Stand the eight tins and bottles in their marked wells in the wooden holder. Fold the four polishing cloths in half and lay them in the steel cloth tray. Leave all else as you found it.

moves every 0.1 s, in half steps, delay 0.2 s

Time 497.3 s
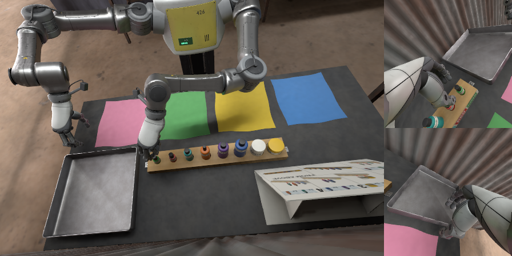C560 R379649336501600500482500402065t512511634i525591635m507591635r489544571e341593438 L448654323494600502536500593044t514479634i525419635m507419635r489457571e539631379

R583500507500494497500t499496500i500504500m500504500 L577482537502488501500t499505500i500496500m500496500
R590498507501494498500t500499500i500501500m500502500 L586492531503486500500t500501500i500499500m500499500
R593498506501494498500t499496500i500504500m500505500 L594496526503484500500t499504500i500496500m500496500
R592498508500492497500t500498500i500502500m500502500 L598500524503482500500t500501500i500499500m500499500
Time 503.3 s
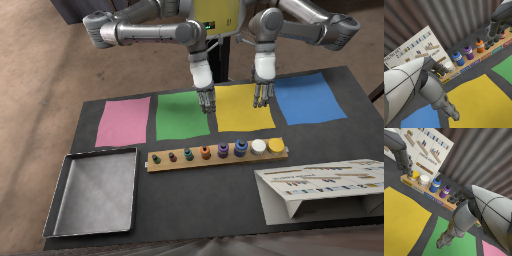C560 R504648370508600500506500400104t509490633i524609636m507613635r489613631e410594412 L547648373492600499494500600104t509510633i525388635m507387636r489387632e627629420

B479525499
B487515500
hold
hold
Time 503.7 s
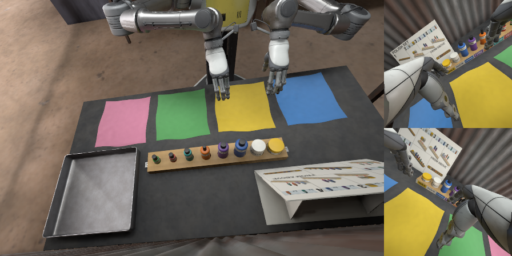C560 R517648383508600500506499400104t509490633i524609636m507613635r489613631e424595426 L560648385491600499494500600104t509510633i525388635m507387636r489387632e641630433

R496500499
hold
hold
hold
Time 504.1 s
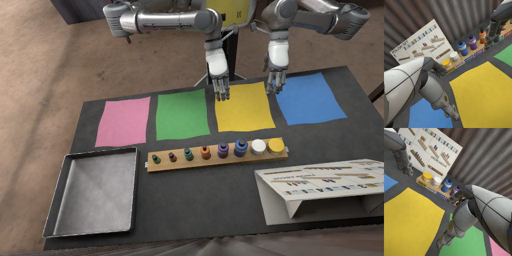C560 R516649382508600500506500400104t509490633i524609636m507613635r489613631e425595427 L559649384492600500494500600104t509510633i525388635m507387636r489387632e642630434

hold
hold
R500506503t500503501i500501500m500498500r500498500 L499506502t500496501i500503501m500502500r500502500
R501514506t500507502m500499500r500495500 L502514504t500493502m500501500r500505500
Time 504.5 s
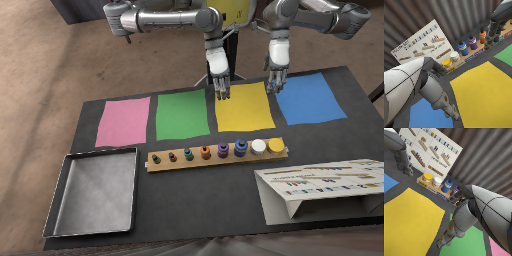C560 R517648383508600500506500400104t509490633i524609636m507613635r489613631e425595427 L559648385492600499494500600104t509510633i525388635m507387636r489387632e643630434

R503528507500502500500t500520503i500494501m500495500r500495500 L502528504500502500500t500480503i500510502m500505500r500506500
R503540507498504499500t500503500i500500499m500498500r500499500 L503540502t500497500i500502500m500502500r500501500
R503548507t500499499i500498499m500495500r500498500 L503548502497504500500t500501499i500502499m500505500r500502500
R503550507500502500500t500496498i500498499m500494500r500494500 L503550502t500504498i500501499m500506500r500505500
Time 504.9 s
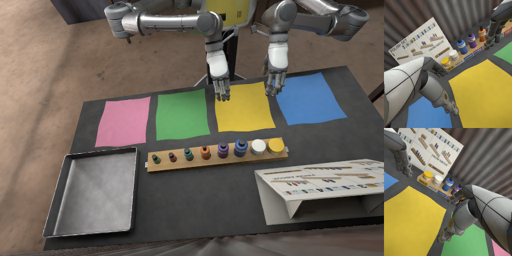C560 R517653383508600500505500400089t511502636i524606637m507610635r489608631e426596426 L560653385492600499495500600088t511498636i525395637m507391636r489392632e643632435

R504552508500504500500t501504499i500493500m500491500r500491500 L505552503t501496499i500506499m500509500r500509500
R504550508498504499500t501508500m500490500r500490500 L504552505500504500500t501492500m500510500r500510500
R503550507497504500500t501503500i500495500m500495500r500495500 L502550504t501496500i500504500m500505500r500504500
R503550507t501504500i500496500m500495500r500496500 L503550502499502502500t501496500i500505500m500505500r500504500
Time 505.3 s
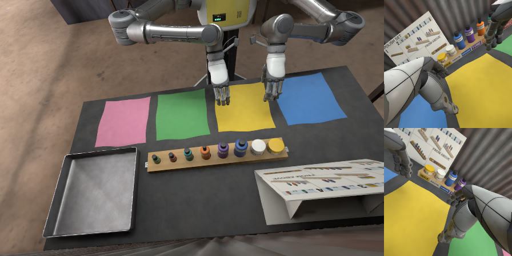C560 R518664384509600499502499400084t511502634i524602636m507602635r489601631e427602424 L560665385492600499497501600083t511498634i524399635m507399636r489399632e645639438

R501548506500502500500i500495500 L502548501t500493500i500506501m500502500
R502544504t500504500i500498500m500498500r500497500 L500544503t501483499i500510500m500505499r500503500
R500542503t501516499i500491500m500495499 L500542503t500500499i500501500m500502500e505520511
R499540502t500501500i500498500m500498500 L500540503t499504500i500499500
